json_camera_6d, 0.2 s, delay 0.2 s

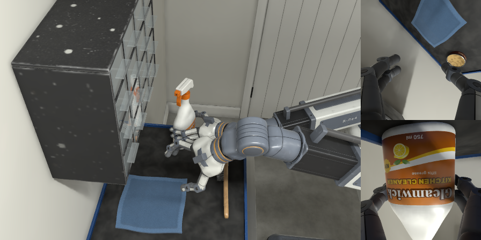R 10 12 1330, -79 -15 59, -55 58 -60, 98, tips 0 -60 145, 12 57 147, -12 53 146. L -3 123 953, -61 36 70, 34 92 -18, 74, tips 0 47 145, 12 -45 146, -12 -45 146. Camera 1978, 1 -72 -70
{"right": {"position": [0.010, 0.012, 1.330], "rotation": [0.251, 0.799, 0.546, -0.553, 0.581, -0.597], "gripper": 0.098, "thumb": [0.000, -0.060, 0.145], "index": [0.012, 0.057, 0.147], "middle": [-0.012, 0.053, 0.146]}, "left": {"position": [-0.003, 0.123, 0.953], "rotation": [0.712, -0.128, 0.691, 0.340, 0.923, -0.180], "gripper": 0.074, "thumb": [0.000, 0.047, 0.145], "index": [0.012, -0.045, 0.146], "middle": [-0.012, -0.045, 0.146]}}

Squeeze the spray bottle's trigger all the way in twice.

{"right": {"position": [0.010, 0.011, 1.331], "rotation": [0.251, 0.799, 0.546, -0.553, 0.581, -0.597], "gripper": 0.077, "thumb": [0.000, -0.027, 0.145], "index": [0.012, 0.031, 0.146], "middle": [-0.012, 0.028, 0.146]}, "left": {"position": [-0.011, 0.115, 0.958], "rotation": [0.742, 0.115, 0.660, 0.128, 0.942, -0.309], "gripper": 0.075, "thumb": [0.000, 0.047, 0.145], "index": [0.012, -0.045, 0.146], "middle": [-0.012, -0.045, 0.146]}}
